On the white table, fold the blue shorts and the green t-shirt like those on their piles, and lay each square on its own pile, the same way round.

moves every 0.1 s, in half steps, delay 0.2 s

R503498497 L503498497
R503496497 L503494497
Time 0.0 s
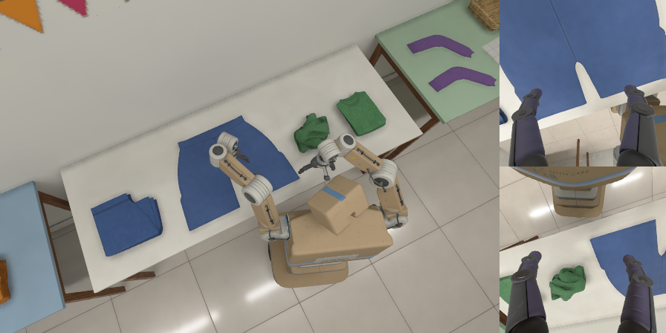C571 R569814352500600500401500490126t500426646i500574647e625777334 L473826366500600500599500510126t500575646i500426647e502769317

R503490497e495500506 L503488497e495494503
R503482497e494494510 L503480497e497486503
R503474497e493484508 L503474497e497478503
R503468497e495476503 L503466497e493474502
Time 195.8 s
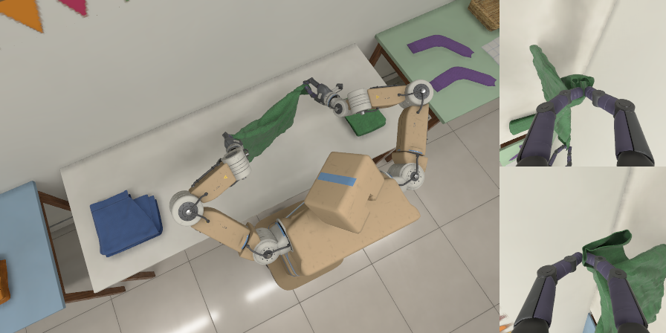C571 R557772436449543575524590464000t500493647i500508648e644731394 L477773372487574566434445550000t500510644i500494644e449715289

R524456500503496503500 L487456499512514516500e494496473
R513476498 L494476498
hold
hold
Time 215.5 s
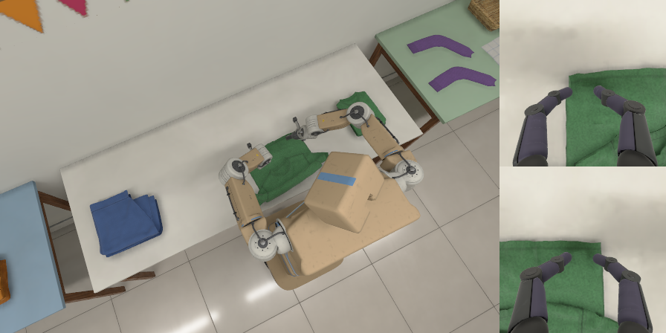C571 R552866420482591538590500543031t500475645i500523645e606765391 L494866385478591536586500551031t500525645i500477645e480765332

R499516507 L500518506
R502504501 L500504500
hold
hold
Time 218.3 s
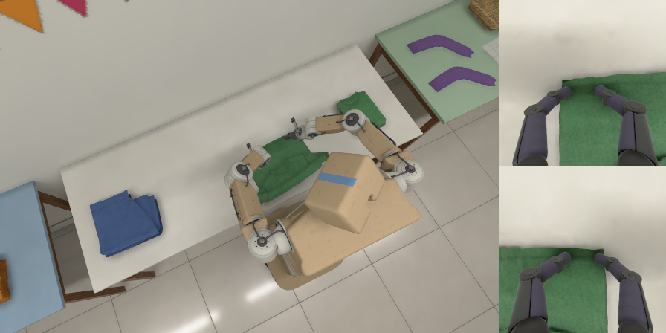C571 R551874424482590538590500543037t500473646i500526646e604773388 L493874389478590536586500551037t500528646i500474647e484773331

Rt500525490i500464483 L500502497t500475490i500535483
Rt500518493i500475489 L500500497t500482494i500524490
R503498497t500507499i500492499 L500498497t500494499i500507499
R501500498t500503501i500498501 L500500497t500498501i500502502
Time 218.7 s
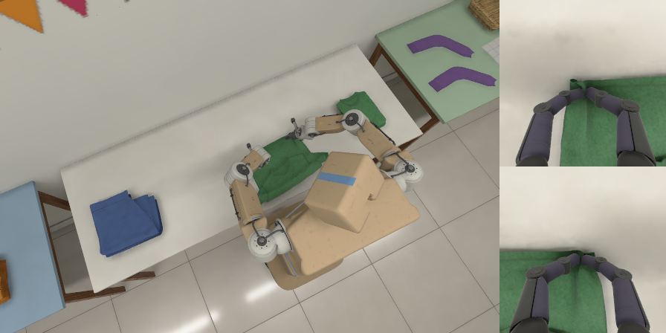C571 R551875424481591538590500543000t500488641i500505640e604773388 L493875389478591536586500551000t500512641i500495639e484773331

Rt500501501i500501502 Lt500499501i500499502
R501502498t500500501i500503502 L500502497t500500502i500497503
Rt500499502i500504503 Lt500501502i500496503
Rt500498502i500505503 Lt500502502
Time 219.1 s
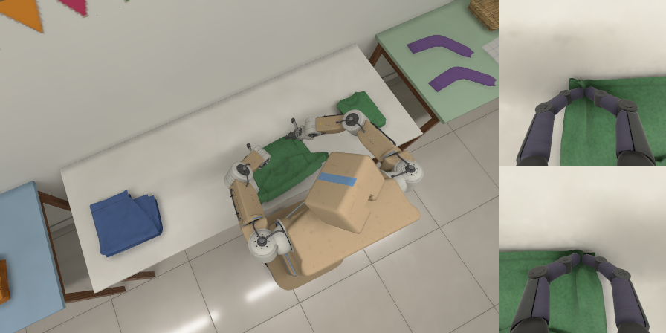C571 R551875424481590538590500543001t500488643i500506642e604773388 L493875389478591537586500551001t500512643i500494642e484773331

R503504500t500497502 L498504499i500496502
R503504500t500497502 L498504499
Rt500496502i500505502 Lt500503502i500495502
Rt500495502i500507502 L500502497t500505502i500493502
Rt500493502i500508502 Lt500507503i500491503
R503502497i500508503 Lt500507502i500491503
Rt500493503i500508503 L500504497t500507502i500491502
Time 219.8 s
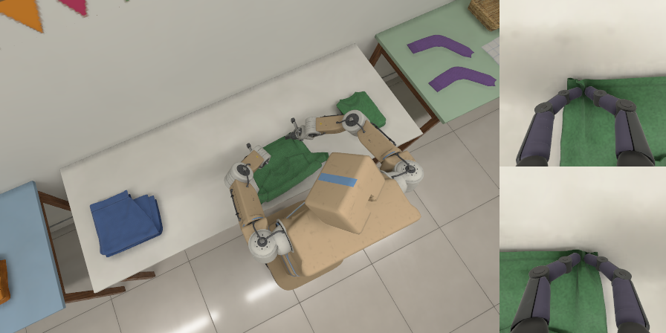C571 R551874424481590538590501543005t500488644i500510644e604773388 L493874389478591537586500551004t500512644i500491644e484773331

R503504497t500500502i500501502 Lt500503502i500495502
Rt500505498i500491497 L501504496t500493498i500510497
R503504497t500515494i500477490 Lt500484494i500523490
Rt500522489i500468482 Lt500478489i500532482
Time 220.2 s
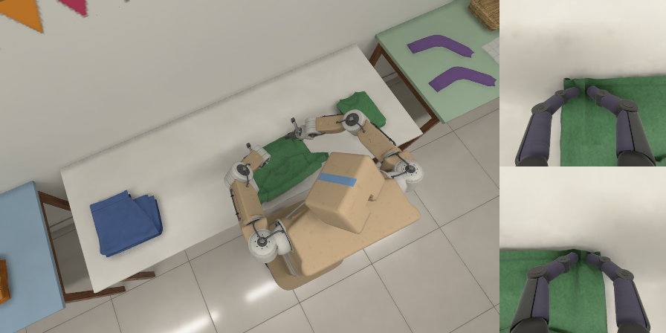C571 R551874424481590538590500543012t500485645i500514645e604773388 L493874389478590537586500551012t500515645i500486645e484773331

Ri500475485 Lt500481491i500526485
Ri500475485
Lt500482491
R504502498t500519491 Lt500481490i500526484
L498502496i500527484
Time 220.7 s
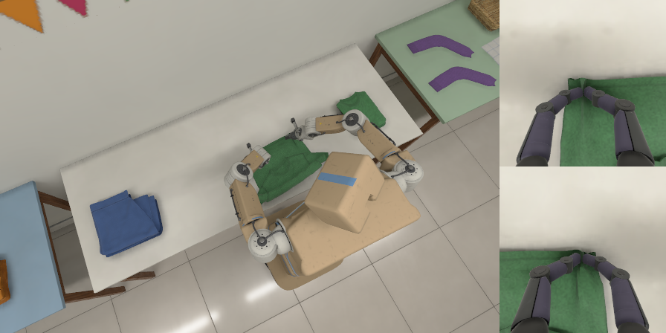C571 R551874424481590538590501543000t500490643i500507643e604773388 L493875389478591537586500551000t500509643i500494643e484773331

Ri500474484
R503504500
Rt500519490i500473484
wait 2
R503484497 L500484497
R501466498 L503466497
R497454497t500517492i500476486 L504454498
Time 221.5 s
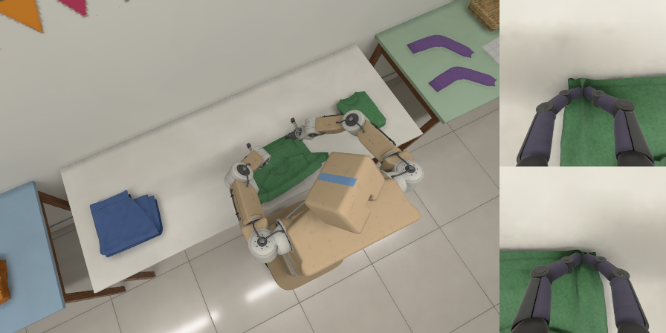C571 R551874424481591538590501544000t500490644i500507643e604773388 L493874389478591536586500551000t500509644i500494643e484773331

R500452494t500516492i500477487 L504452498
R500452494t500517492 L506452500
R495452496i500475486 L506452500
R497444497503498500500t500518491i500475485 L505444494503498497500
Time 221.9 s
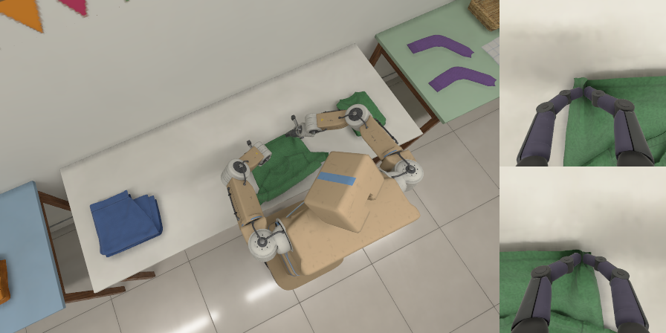C571 R550865424481590538590500543000t500490644i500507644e606767391 L494865389478591536586500551000t500509644i500494644e482767332

R497436497508496499500i500474484 L506436487508496494500
R497434497510494501500t500519490i500473484 L506432484509496492500
R496434499510494501500i500472483 L505432483508496494500
R497432500510494501500t500520489 L506432484508494494500
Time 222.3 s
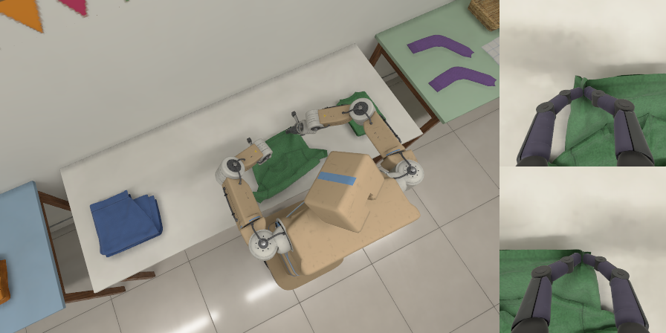C571 R549853424480589541589499545000t500490644i500507644e607759392 L495853388480590540585495552000t500509644i500494644e477759331

R498432499510494501500 L508434485509494492500
R497432497510496501500 L508432485509496492500
R496432499511496499500 L507434483508496494500
R496432499511494499500 L507434483508496494500
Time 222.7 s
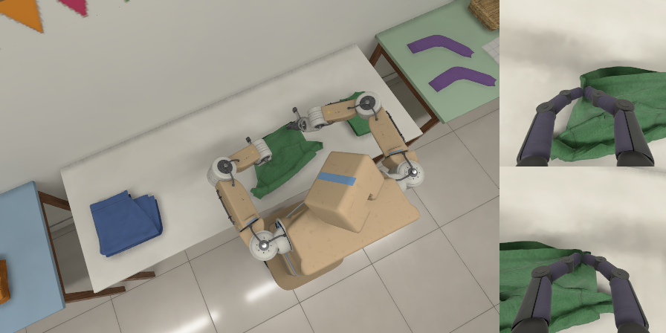C571 R549839424477585547587496549000t500490644i500507644e610750394 L497839385484588545583487555000t500509644i500494643e471750328

R497434497510494501500 L508434485508496494500
R498434499510496501500 L508434485508496494500
R498434499510496501500 L508434485508496494500
R497432497511494499500 L508432485509496492500
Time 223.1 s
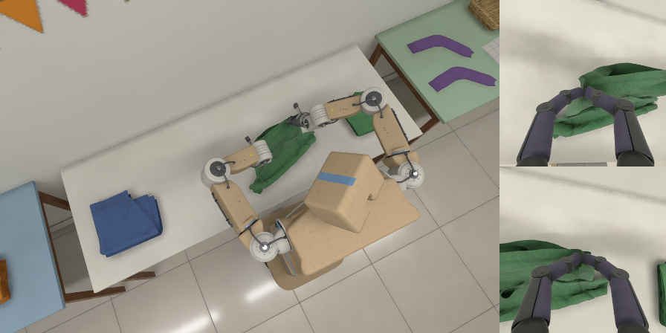C571 R547825424475581553585492552000t500490644i500507644e611741393 L498825382486585551580479556000t500509644i500494643e466742325

R498434499511494499500 L512432484509496492500
R504436501510494498500 L527434484508496488500e496460483
R514436505510492498500 L543436487507494483500e505460488
R520436507510490498500 L552438490507494480500
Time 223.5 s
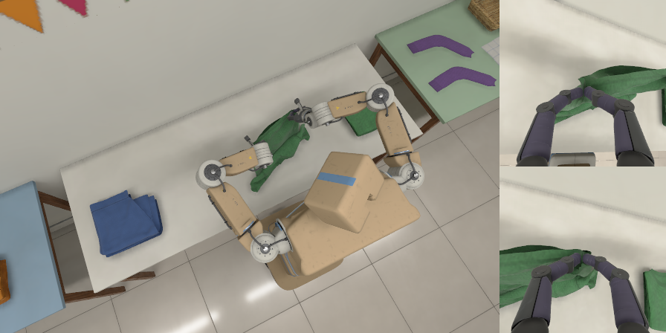C571 R547811425473577558583488555000t500490644i500507644e613733392 L501810379490582557577470556000t500509644i500494643e463734321

R519436509511490496500 L555436489507496480500
R517438507511492496500 L553436488507496480500
R517438507511492496500 L552438487507494480500e513460488
R517436507511492496500 L553438488507494480500e517452483
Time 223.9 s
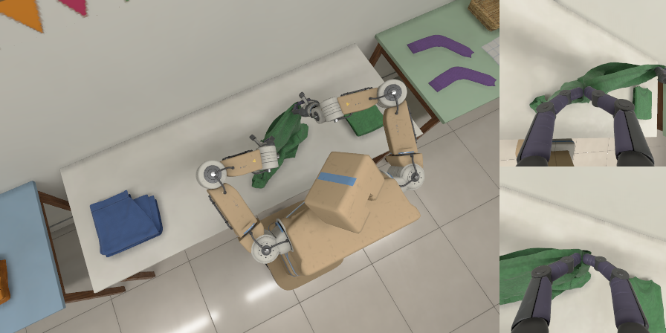C571 R550797427470573562578482560000t500490644i500507644e619725390 L512797378500579561570456557000t500509644i500494643e465725318

R517436507510490498500e530468487 L553436488507496480500e516458482
R516438506508490497500 L553438488507496480500
R517438507510492495500 L553438488507496480500
R517438507511492496500 L550438488507496480500
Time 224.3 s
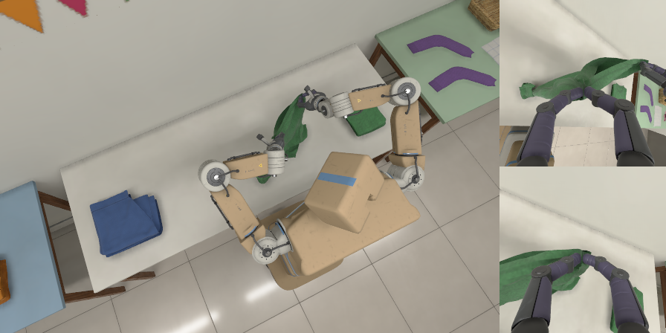C571 R554784429467569565574476563000t500490644i500507644e626717388 L523784376509575565560443557000t500509644i500494643e469715315

R517436507510492498500 L550440488507494480500
R517436505510490498500 L552440487507494480500
R517438505511490496500 L553438488509496478500
R517436507511492496500 L553436488509496478500
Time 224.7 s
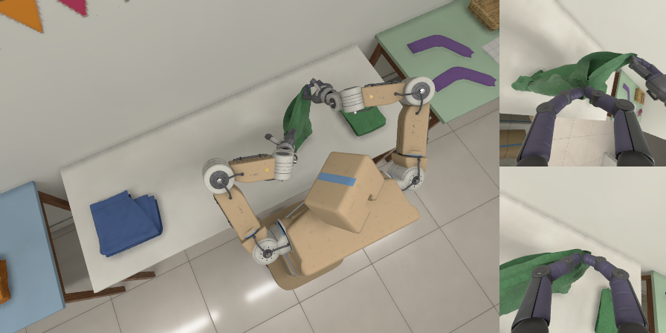C571 R558771431464565568569469566000t500490644i500507644e633712385 L534771374517569570548432556000t500509644i500494643e473709312

R516438509511492496500 L550438488507496480500
R516436506511490496500 L552438487507496480500
R514440505510492498500 L549442487509496481500
R509460502507496498500 L531462490506496487500
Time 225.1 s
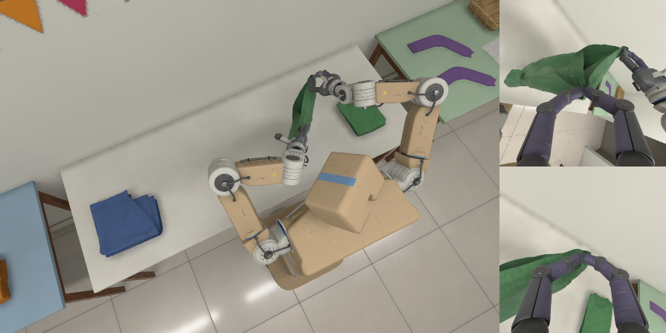C571 R561758433461560570563462568000t500490644i500507644e640708382 L546757372525562574535423553000t500509644i500494643e478704310

L510486495
hold
hold
hold
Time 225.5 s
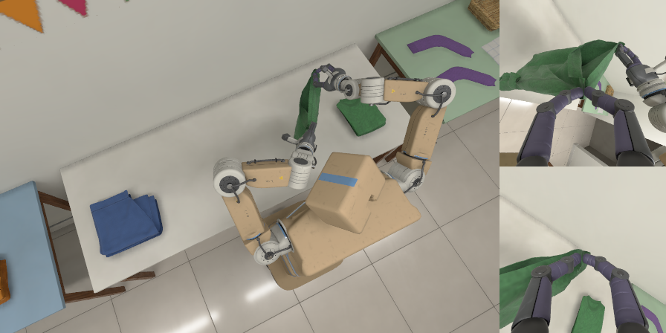C571 R563751434460558571561459568000t500490644i500507644e644707380 L552751371528558577527419551000t500509644i500494643e481700309

hold
L501496493
R500496494 L500498494
Le497498497
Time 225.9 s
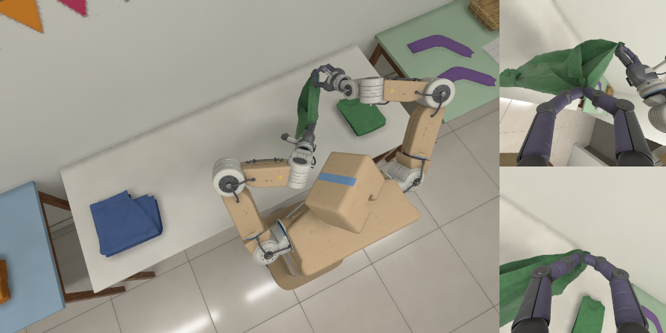C571 R563751434460558571561459568000t500490644i500507644e644707380 L552751371528558577527419551000t500509644i500494643e481700309

hold
hold
hold
hold
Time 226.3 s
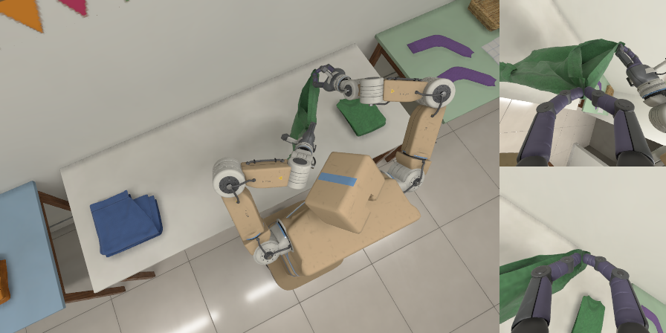C571 R563751434460558571561459568000t500490644i500507644e644706380 L552751371528558577528419551000t500509644i500494643e481700308

hold
hold
hold
hold
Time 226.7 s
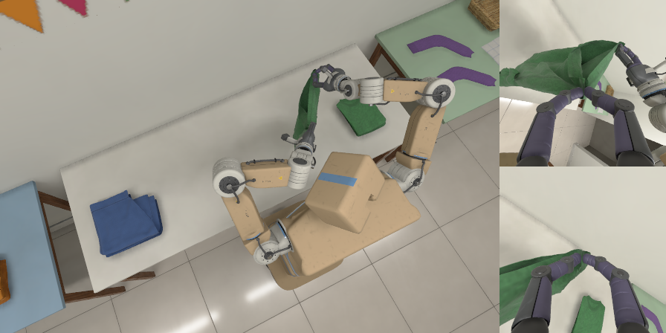C571 R563751434460558571561459568000t500490644i500507644e644706380 L552751371528558577528419551000t500509644i500494643e481700308

hold
hold
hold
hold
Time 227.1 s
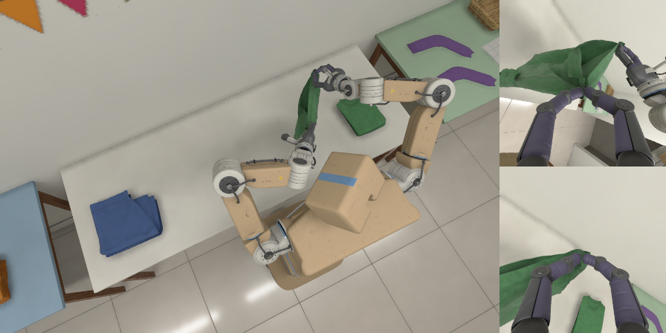C571 R563751434460558571561459568000t500490644i500507644e644706380 L552751371528558577528419551000t500509644i500494643e481700308

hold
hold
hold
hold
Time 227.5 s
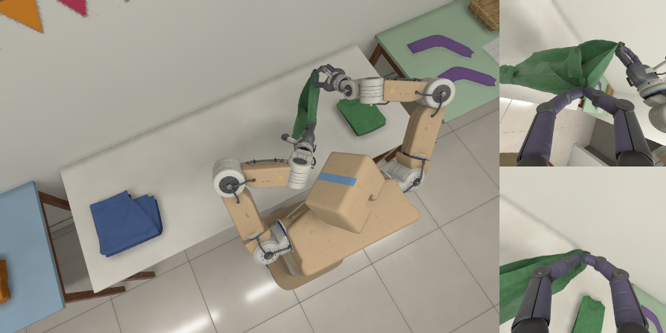C571 R563751434460558571561459568000t500490644i500507644e644706380 L552751371528558577528419551000t500509644i500494643e481700308

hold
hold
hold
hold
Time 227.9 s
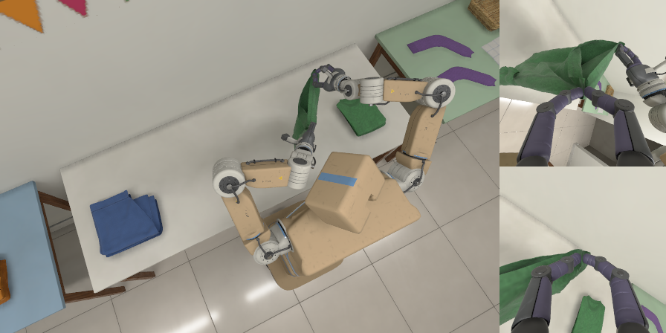C571 R563751434460558571561459568000t500490644i500507644e644706380 L552751371528558577528419551000t500509644i500494643e481700308

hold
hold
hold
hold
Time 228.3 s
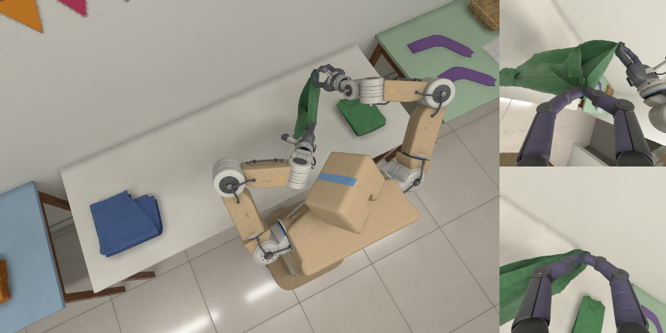C571 R563751434460558571561459568000t500490644i500507644e644706380 L552751371528558577528419551000t500509644i500494643e481700308

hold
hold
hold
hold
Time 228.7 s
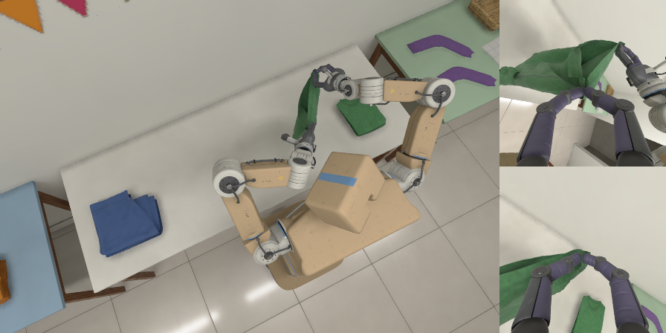C571 R563751434460558571561459568000t500490644i500507644e644706380 L552751371528558577528419551000t500509644i500494643e481700308

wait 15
B500500501
B500500509
B500500521
B500500535
B500500547
B500500556
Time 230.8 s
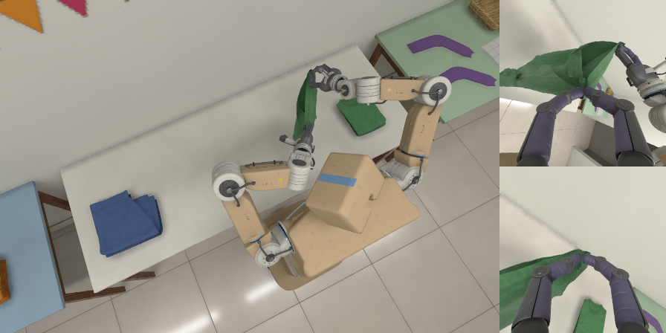C571 R557751433457558569558459570000t500490644i500507644e641706382 L548751370524558578525419552000t500509644i500494643e481700306

B500500565
B500500572
B500500575
B500500576
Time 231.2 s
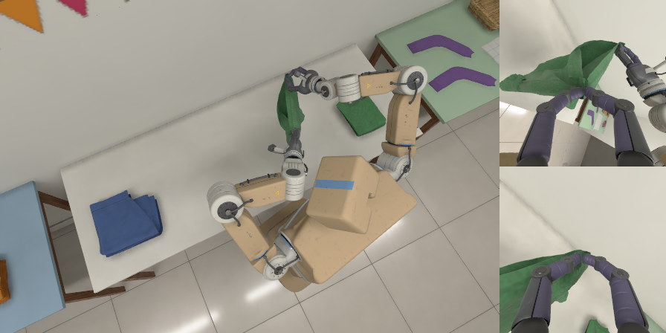C571 R532751428445558561545459579000t500490644i500506644e625706392 L534751364510558581516419556000t500509644i500494643e479700290

B500500574
R501496496500498500500 B500500571
B500500565
B500500556
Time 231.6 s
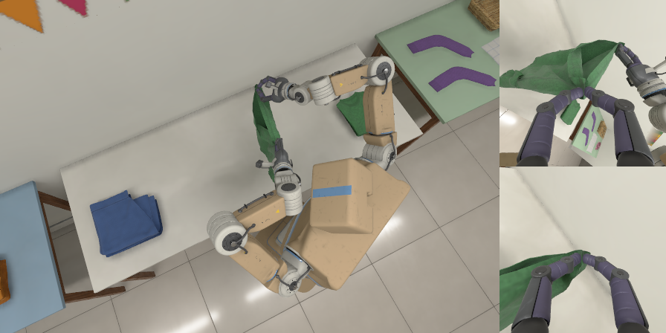C571 R502751416433558547526459587000t500490644i500506644e601706401 L519751354492558581503419558000t500509644i500494643e482700270

R501498498 B500500544
B500500532
B500500520
hold
